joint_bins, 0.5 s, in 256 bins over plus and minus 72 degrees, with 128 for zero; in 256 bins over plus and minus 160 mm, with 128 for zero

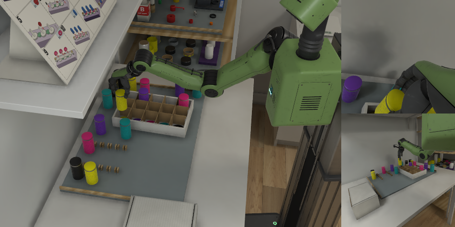R joints 34 21 81 -83 37, 637 -365 172, 6 6 -100, 74 -67 1, 37, tips 15 19 125, 24 71 126, 6 72 125, -10 42 56. Torso joints 748. Base. Camera 496 1047 1293, -3 -75 -66, -100 4 0

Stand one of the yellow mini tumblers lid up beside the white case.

126 128 128 130 128 60 129 128 127 128 128 128 128 128 128 128 129 128 128 128 128 128
